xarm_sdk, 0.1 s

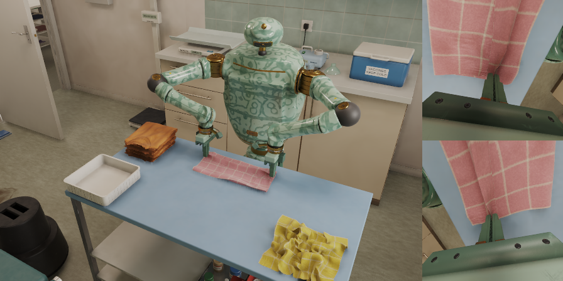R 351 -150 20, 3 0 -100, 100 0 3, 2. L 349 187 19, 2 -1 -100, -100 -1 -2, 2. Base. Camera 1613 611 1001, -74 -43 -52, -49 87 -2
right.set_servo_cartesian([351.1, -150.0, 20.2, 178.3, -0.2, 89.9])
right.set_gripper_position(16)
left.set_servo_cartesian([348.9, 186.9, 19.4, -178.6, -0.3, -89.4])
left.set_gripper_position(12)
base.move(0.0, 0.0, 0.0)

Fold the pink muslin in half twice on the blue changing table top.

right.set_servo_cartesian([351.5, -149.9, 22.3, 177.8, -0.2, 89.9])
right.set_gripper_position(23)
left.set_servo_cartesian([350.6, 187.1, 22.5, -177.4, 0.1, -89.4])
left.set_gripper_position(17)
base.move(0.0, -0.2, 0.0)
